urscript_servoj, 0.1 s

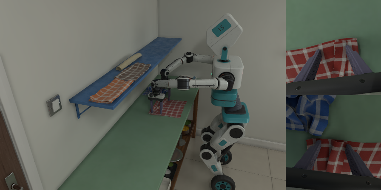R joints 94 11 -110 68 102 -74 -30, 537 -60 15, -1 0 -100, -99 11 1, 67. L joints 97 26 -115 70 104 -73 -56, 562 187 16, -1 0 -100, 99 -11 -1, 67. Torso joints 293. Base. Camera 207 1810 999, 25 -86 -44, -96 -26 -4
servoj([1.6427, 0.1994, -1.9211, 1.1902, 1.7811, -1.2965, -0.5152]) # right
rq_move(121) # right
servoj([1.6853, 0.4451, -2.0004, 1.2138, 1.8203, -1.2681, -0.9728]) # left
rq_move(122) # left
set_torso([0.293])
set_base([0.000, 0.000, 0.0000])

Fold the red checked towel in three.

servoj([1.6370, 0.1966, -1.9228, 1.1802, 1.7803, -1.2952, -0.5209]) # right
servoj([1.6836, 0.4464, -2.0010, 1.2156, 1.8159, -1.2609, -0.9714]) # left
